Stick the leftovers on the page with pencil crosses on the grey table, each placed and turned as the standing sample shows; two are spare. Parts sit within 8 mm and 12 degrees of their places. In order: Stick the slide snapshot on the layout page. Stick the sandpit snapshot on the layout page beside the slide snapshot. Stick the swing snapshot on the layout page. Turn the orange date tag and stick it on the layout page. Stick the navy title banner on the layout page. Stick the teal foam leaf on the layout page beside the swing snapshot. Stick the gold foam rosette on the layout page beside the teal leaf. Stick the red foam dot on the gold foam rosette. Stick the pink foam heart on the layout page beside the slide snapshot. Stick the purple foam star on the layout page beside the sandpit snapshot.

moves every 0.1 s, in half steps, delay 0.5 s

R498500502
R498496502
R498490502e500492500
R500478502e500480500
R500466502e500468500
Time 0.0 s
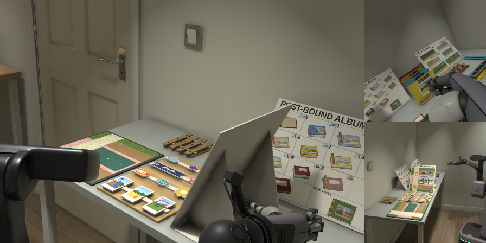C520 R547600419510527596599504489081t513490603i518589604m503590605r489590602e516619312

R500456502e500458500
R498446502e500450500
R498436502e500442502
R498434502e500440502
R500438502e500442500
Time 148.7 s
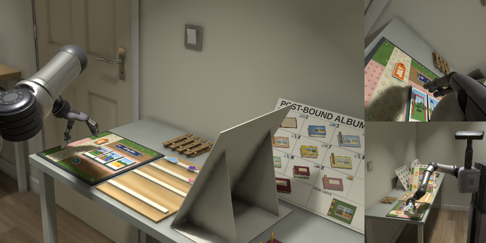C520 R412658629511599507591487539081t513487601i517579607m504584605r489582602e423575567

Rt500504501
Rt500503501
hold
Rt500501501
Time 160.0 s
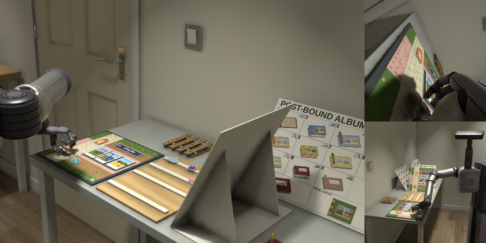C520 R402670624534593487583477550011t514523590i514556592m505536562r491533556e411593571

hold
Rt499500500
hold
R500498500500500502500
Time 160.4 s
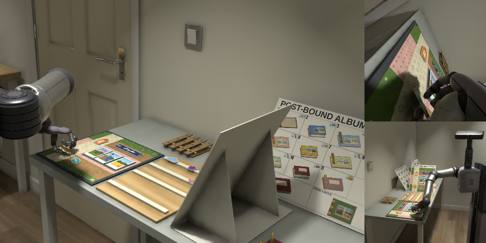C520 R402671624529594484584482551011t515523590i514556592m505536562r491533556e413593571

R498500500499500506500
R498502498498500512500
R498504498497502516500t500499500
R498504498497502518500
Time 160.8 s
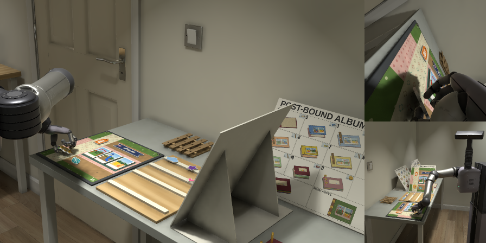C520 R402671623529594484584482551010t515524591i514556592m505536562r491533556e413593571

R498504498497502520500
R498504498495500519500
R498502498495500517500
R498502498495500515500
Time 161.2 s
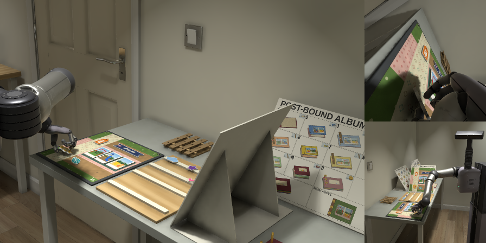C520 R402671624527595484585485551010t514523591i514556592m505536562r491533556e414593571

R500502500496500512500
R500502500497500508500
hold
Rt500501500
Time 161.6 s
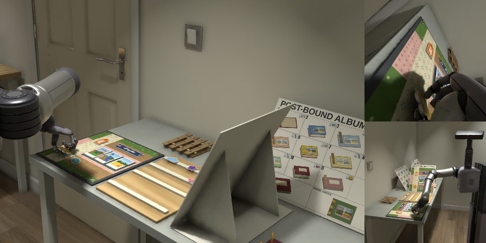C520 R401672623515597481586497550011t514523591i514556592m505536562r491533556e419592570

R498500498500500502500i500501501
hold
hold
hold
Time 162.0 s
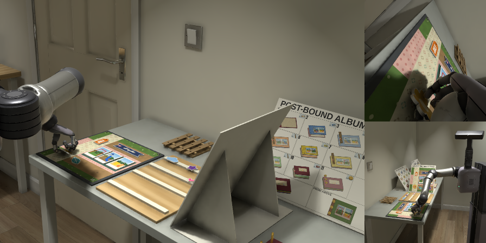C520 R401672623509597479586503550011t514522591i514555591m505536562r491533556e420592570

R500500500t500501499
R498500500t500498499i499504500
R496500497502502500500t500497499
R493500495t500494501i499507501
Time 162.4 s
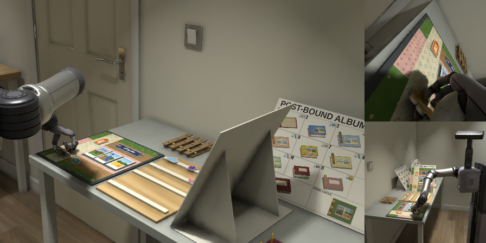C520 R401672623508597479586504550011t514523591i515556591m505536562r491533556e421592570

R493500495t500494500i499506501
R491500494502500500500t499492500i498508501
R491500494502500498500t499493500i499505500
R493498495t499492500
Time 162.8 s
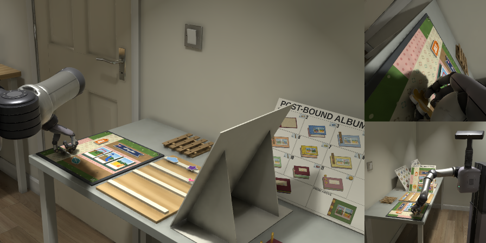C520 R401672623508597479586504550011t514523590i514557591m505536562r491533556e421592570

R493498495
R493498495t499493500i500502500
R493498495
Rt499497499
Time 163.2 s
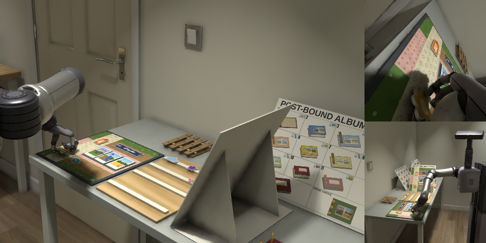C520 R400673622507598480587504550023t514515590i513565592m505537562r491533556e420592570

R496498497
Rt499501499
Rt500502499
hold
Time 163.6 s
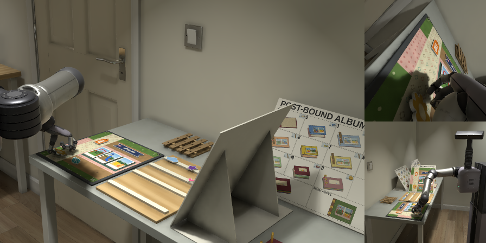C520 R399673622508598480587503550032t513508591i513567592m505537562r491533556e420592570

Rt501502499
hold
Rt501501499
hold
